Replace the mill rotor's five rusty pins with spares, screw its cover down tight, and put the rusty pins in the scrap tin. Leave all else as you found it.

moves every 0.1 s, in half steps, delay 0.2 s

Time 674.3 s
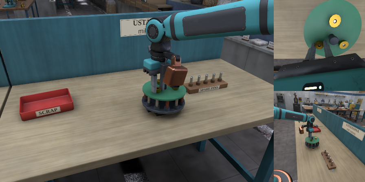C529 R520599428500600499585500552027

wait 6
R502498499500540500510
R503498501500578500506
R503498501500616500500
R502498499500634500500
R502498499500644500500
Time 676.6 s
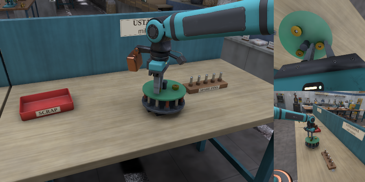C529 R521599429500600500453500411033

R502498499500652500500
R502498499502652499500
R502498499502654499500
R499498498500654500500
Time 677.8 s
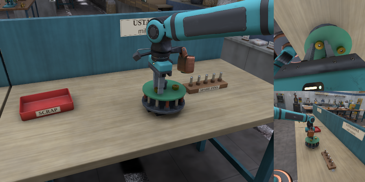C529 R521599429500600500479500598033

R501498497498562501500
R500498500500474500500
R500498500500400500500
R500496500500364500500
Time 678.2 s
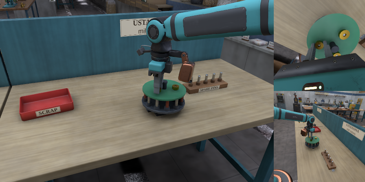C529 R521599429500600500539500592027

R500496500500350500500
R502496499500348500500
R501496497500346500500
R501496497500346500500
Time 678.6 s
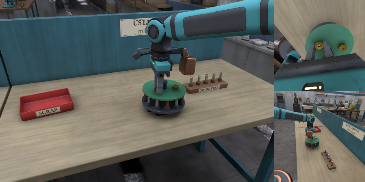C529 R521599429500600500473500596027

R501496497500346500500
R503496496500346500500
R503496496500348500500
R503496496500348500500
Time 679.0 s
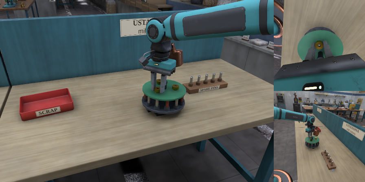C529 R520599429500600500411500546027

R503496496500348500500
R504496496500346500500
R504496496500346500500
R504496496500346500500
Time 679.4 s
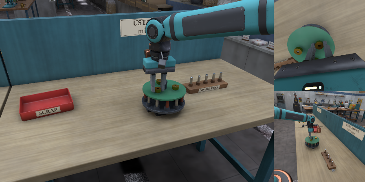C529 R520599429500600500405500467027

R504496496500346500500
R505496497500346500500
R505496497500348500500
R505498497500348500500
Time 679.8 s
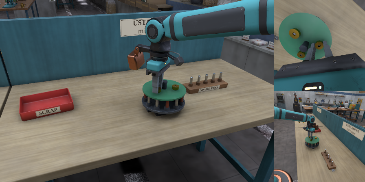C529 R520599429500600500459500409027

R506498499500348500500
R506498499500346500500
R506498499502346499500
R506498499502346499500
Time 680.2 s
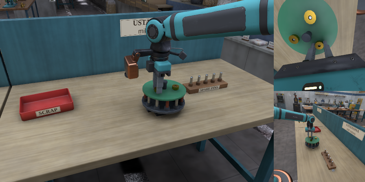C529 R520599429499600500528500404027

R507496501502348499500
R505496502502348499500
R505496502502348499500
R505496502502346499500
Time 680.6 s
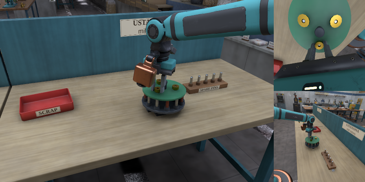C529 R520599428499600499593501464027

R504496503502388499510
R503498501502472499506
R503498501502558499500
R502498499500618500500
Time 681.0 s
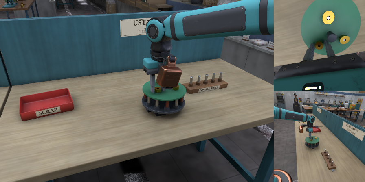C529 R521599429500600499593500536035

R502498499500644500500
R502498499500652500500
R501498497500652500500
R501498497500652500500
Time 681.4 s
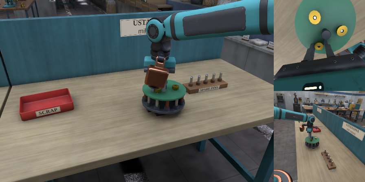C529 R521599429500600500600500492033

R501498497500654500500
R502498499500654500500
R502498499500654500500
R502498499500652500500
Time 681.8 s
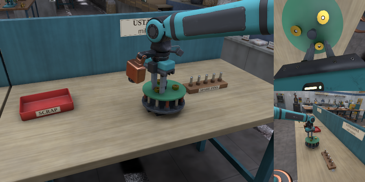C529 R521599429500600499554499416033

R501498497502652499500
R501498497502652499500
R501498497502654499500
R502498499500654500500
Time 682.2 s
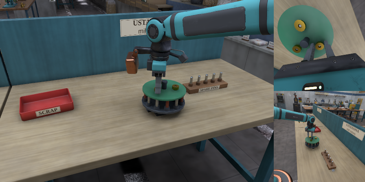C529 R521599429500600499476499403033

R502498499500654500500
R502498499500652500500
R501498497500652500500
R501498497502652499500
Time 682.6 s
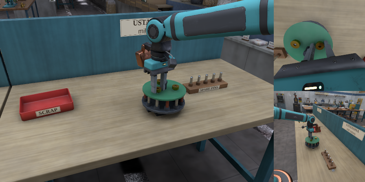C529 R521599429500600499413499451033

R501498497500654500500
R500498500500654500500
R500498500500654500500
R500498500499654498500
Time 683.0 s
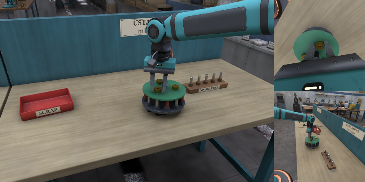C529 R521599429500600500404500529033

R502498499499652498500
R502498499499652498500
R502498499500652500500
R501498497500654500500
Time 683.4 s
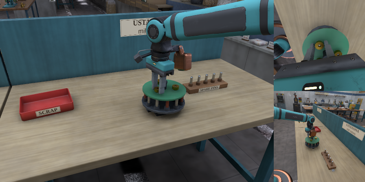C529 R521599429500600500456500590033

R501498497500650500500
R501498497500616500500
R502498499500572500500
hold
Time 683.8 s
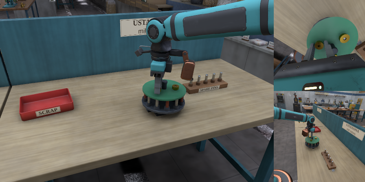C529 R521599429500600500534500594033

hold
hold
hold
R499498498500454500467
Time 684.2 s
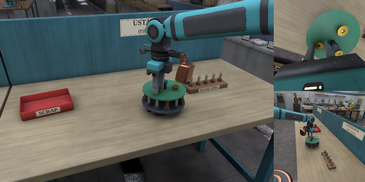C529 R521599429500600500554500584033

R499498498500410500500
R501498497500370500500
R502498499500354500500
R502498499500348500500
R502498499500346500500
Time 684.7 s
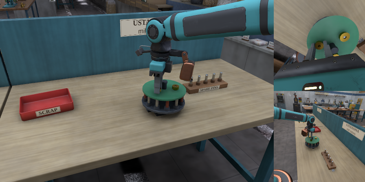C529 R521599429500600500522500597027

R502498499500346500500
R501498497500348500500
R501498497500348500500
R503498496500348500500
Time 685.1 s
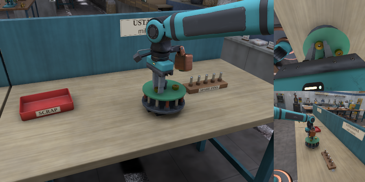C529 R520599429500600500445500583027

R503498496500346500500
R503498496500346500500
R503498496500346500500
R503498496500346500500
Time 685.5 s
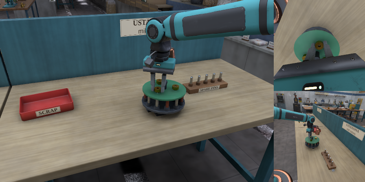C529 R520599429500600500402500518027

R504498496500346500500
R505498497500346500500
R505498497500348500500
R505498497500348500500
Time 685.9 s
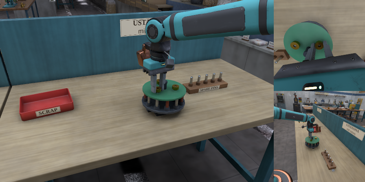C529 R520599429500600500420500440027

R505498497500348500500
R505498497500346500500
R505498497500346500500
R506498499500346500500
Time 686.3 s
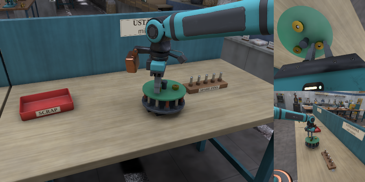C529 R520599429499600500488500401027

R506498499502348499500
R506498499502348499500
R504498500502348499500
R504498500502346499500
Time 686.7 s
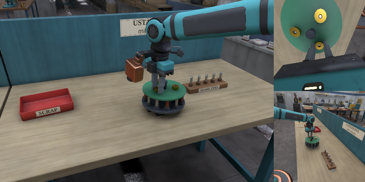C529 R520599429499600500564500423027

R504498500502346499500
R504498500502346499500
R504498500502388499510
R503498501502472499506
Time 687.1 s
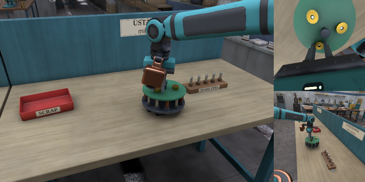C529 R520599428499600499600501494027

R503498501502560499500
R502498499500618500500
R502498499500644500500
R502498499500650500500
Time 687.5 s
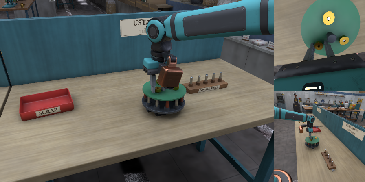C529 R521599429500600500596500528033

R502498499500652500500
R502498499500654500500
R501498497500654500500
R501498497500654500500
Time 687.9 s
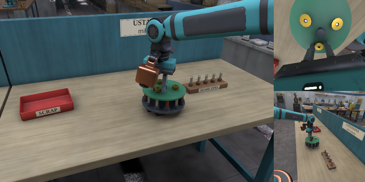C529 R521599429500600500588500453033

R501498497500654500500
R502498499501652502500
R502498499501652502500
R502498499500652500500
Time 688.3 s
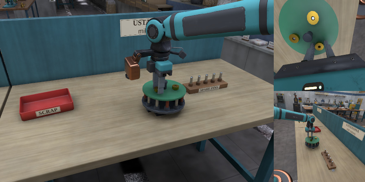C529 R521599429500600499526499404033

R501498497500654500500
R500498500500654500500
R502498499502654499500
R502498499502652499500
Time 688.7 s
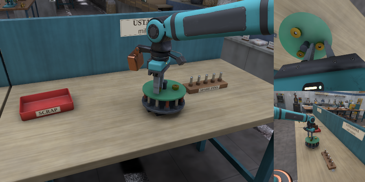C529 R521599429500600499448499414033

R501498497500652500500
R501498497500652500500
R501498497500654500500
R502498499499654498500
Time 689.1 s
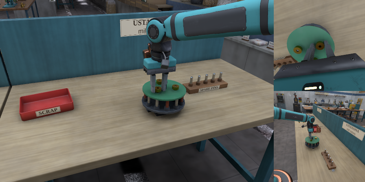C529 R521599429500600500402500479033

R500498500499654498500
R500498500500652500500
R499498498500652500500
R501498497500652500500
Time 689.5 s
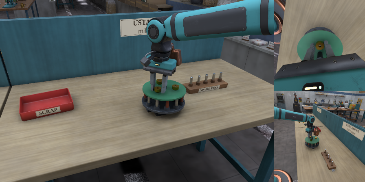C529 R521599429500600500418500557033

R501498497500654500500
R502498499500654500500
R502498499500648500467
R502498499498580501500
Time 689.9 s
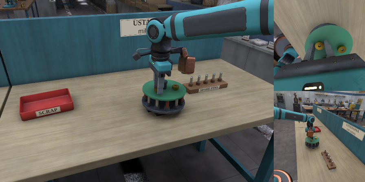C529 R521599429500600500484500599033

R502498499498492501500
R502498499498410501500
R502498499500368500500
R502496499500352500500
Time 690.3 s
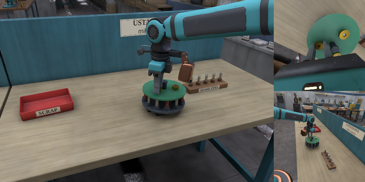C529 R521599429500600500538500593025

R502496499500348500500
R502496499500348500500
R501496497500346500500
R501496497500346500500
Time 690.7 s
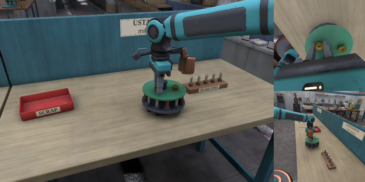C529 R521599429500600500467500594025

R503498496500346500500
R503498496500348500500
R503498496500348500500
R503498496500348500500
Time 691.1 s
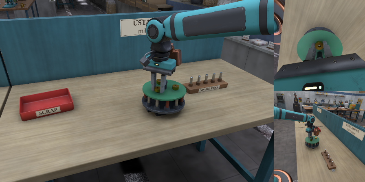C529 R520599429500600500409500540025

R503498496500346500500
R504498496500346500500
R504498496500346500500
R505498497500346500500
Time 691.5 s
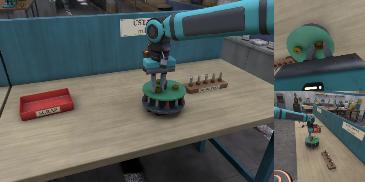C529 R520599429500600500408500462025

R505498497500346500500
R505498497500346500500
R505498497500348500500
R505498497500348500500
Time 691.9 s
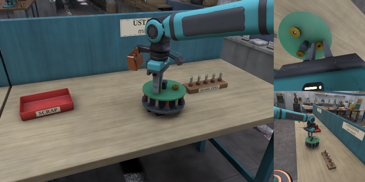C529 R520599429500600500465500406025

R506496499500348500500
R506496499500346500500
R506496499500346500500
R506494499500346500500
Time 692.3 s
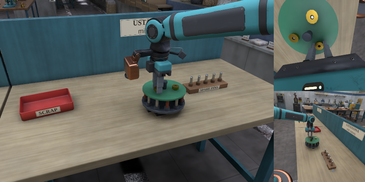C529 R520599429500600500544500410025

R504494500500346500500
R504492500500348500500
R504492500500348500500
R504492500500360500500
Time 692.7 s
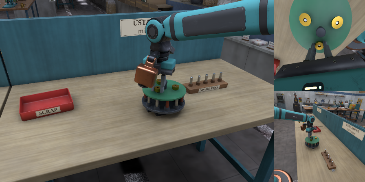C529 R520599428500600500595500470025

R503494501500400500500
hold
hold
hold
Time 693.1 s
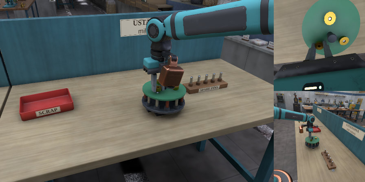C529 R520599429500600500590501543025

hold
hold
R503474501500516500500
R499452503500534500500
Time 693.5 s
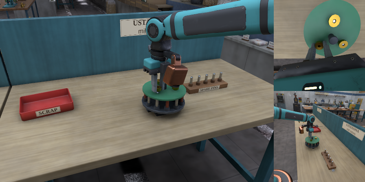C529 R520599429500600499586500552025

R491424513502570499500
R478414527502600499500
R457428549500624500500
R439456569500636500500
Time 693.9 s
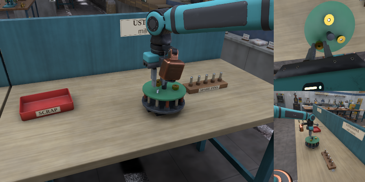C529 R520592430500600500594500533025

R428494584501642502500
R423524588500644500500
R425544587501646502500
R428556584501646502500
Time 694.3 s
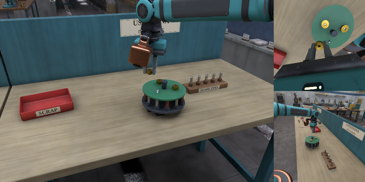C529 R511585440500600499593499463025

R432568579503646501500
R436578573502646499500
R443590565502646499500
R450598557500646500500
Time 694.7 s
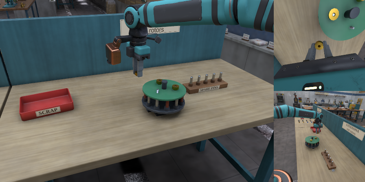C529 R501593451500600499549499413025

R462604544503640501500
R472604530503632501500
R484590517503610501500
R492572506501584502500
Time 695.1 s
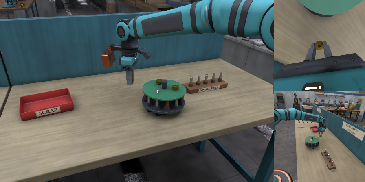C529 R492609462500600499466499406025

R496556502500550500500
R499542498500526500500
R499528498
hold
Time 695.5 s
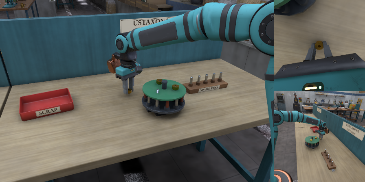C529 R490621464500600500429499430025

R502504499
hold
hold
hold
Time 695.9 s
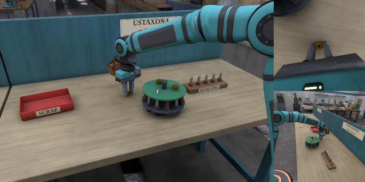C529 R490624464500600500427500431025

R499498498500500500513
hold
hold
hold
R502494499
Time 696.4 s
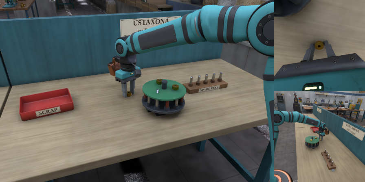C529 R490624464500600500427500431038

R502474499500510500500
R504452498500526500500
R508430494500562500500
R515420490502598499500
R527416486502626499500
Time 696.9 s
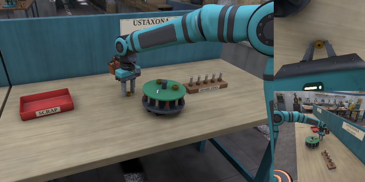C529 R490622464500600499425500434038

R537418481502642499497
R548424476500648500500
R557430471500650500500
R564436467500650500500
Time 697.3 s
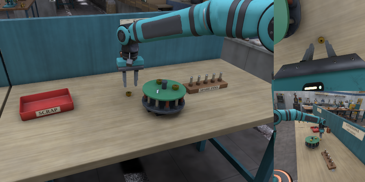C529 R493610462500600500401500486035

R569442467500650500500
R572448466499650498500
R574452465499650498500
R578458463499650498500
